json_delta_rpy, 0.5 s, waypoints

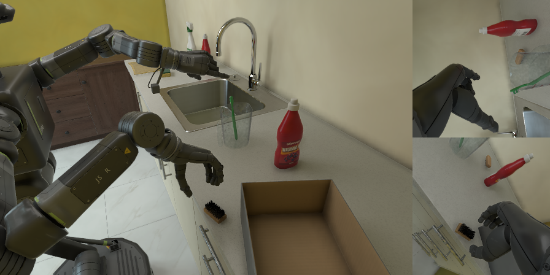R 451 -422 108, 7 -21 -98, 95 32 0, 51, tips 15 14 124, 21 80 125, 4 80 125, -12 80 122, -27 82 109. L 633 -95 257, 73 39 -56, -57 80 -19, 70, tips 15 12 123, 15 -101 125, 7 -44 74, -10 -40 66, -22 -39 59. Camera 314 -876 541, 29 80 -53, 93 -37 -6

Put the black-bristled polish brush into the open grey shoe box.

{"right": {"position": {"x": 30.3, "y": -4.2, "z": -40.4}, "rotation": {"roll": -1.1, "pitch": -0.4, "yaw": 0.9}, "thumb": {"thumb_x": -0.6, "thumb_y": -0.4, "thumb_z": -0.3}, "middle": {"middle_x": 0.0, "middle_y": 0.2, "middle_z": -0.2}, "ring": {"ring_x": 0.0, "ring_y": -0.2, "ring_z": 0.0}, "little": {"little_x": 0.2, "little_y": 0.6, "little_z": 0.0}}, "left": {"position": {"x": -0.5, "y": 1.0, "z": 0.2}, "grip": 0.73, "thumb": {"thumb_x": 0.0, "thumb_y": 0.3, "thumb_z": -0.1}, "index": {"index_x": 0.0, "index_y": -3.5, "index_z": -1.3}, "middle": {"middle_x": 0.0, "middle_y": 0.0, "middle_z": 0.1}, "ring": {"ring_x": 0.0, "ring_y": 0.0, "ring_z": 0.2}, "little": {"little_x": 0.2, "little_y": 0.0, "little_z": 0.0}}}
